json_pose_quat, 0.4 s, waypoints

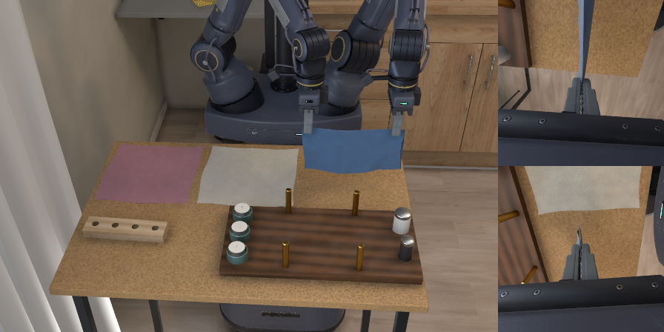R 361 76 169, 4 -1 -100, -100 1 -4, 2. L 361 292 169, 4 0 -100, -100 0 -4, 2. Base. Camera 1628 68 1026, -79 -9 -61, -9 100 -3
{"right": {"position": [0.361, 0.076, 0.169], "rotation": [0.011, -0.703, 0.711, -0.016], "gripper": 0.002}, "left": {"position": [0.361, 0.292, 0.169], "rotation": [0.012, -0.707, 0.707, -0.013], "gripper": 0.002}, "base": [0.000, 0.000, 0.000]}

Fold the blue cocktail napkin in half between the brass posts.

{"right": {"position": [0.363, 0.075, 0.174], "rotation": [0.016, -0.703, 0.711, -0.019], "gripper": 0.001}, "left": {"position": [0.364, 0.291, 0.174], "rotation": [0.016, -0.706, 0.707, -0.017], "gripper": 0.000}}
